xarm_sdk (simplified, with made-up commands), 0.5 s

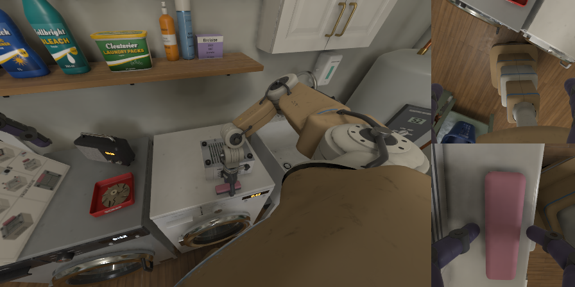R 275 -346 25, 0 0 -100, -87 50 0, 50, tips 0 -33 146, 0 33 146. L 398 95 486, 0 0 -100, 0 -100 0, 126, tips 0 75 146, 0 -74 147. Base. Head -45 44. Camera 74 -60 645, 51 -51 -70, -71 -71 0
right.set_servo_cartesian([274.8, -345.6, 25.3, 180.0, 0.2, -120.0])
right.set_gripper_position(335)
right.move_thumb(0.0, -33.4, 146.4)
right.move_index(0.0, 32.9, 146.2)
left.set_servo_cartesian([398.3, 95.3, 485.7, -179.9, 0.1, 0.0])
left.set_gripper_position(850)
left.move_thumb(0.0, 74.6, 146.0)
left.move_index(0.0, -74.1, 146.5)
base.move(0.0, 0.0, 0.0)
head.move(-44.9, 44.0)

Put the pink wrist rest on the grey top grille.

right.set_servo_cartesian([274.5, -346.5, 24.7, 180.0, 0.2, -120.0])
right.set_gripper_position(198)
right.move_thumb(0.0, -22.7, 146.4)
right.move_index(0.0, 23.4, 146.8)
left.set_servo_cartesian([398.4, 95.2, 485.7, -179.8, 0.1, 0.0])
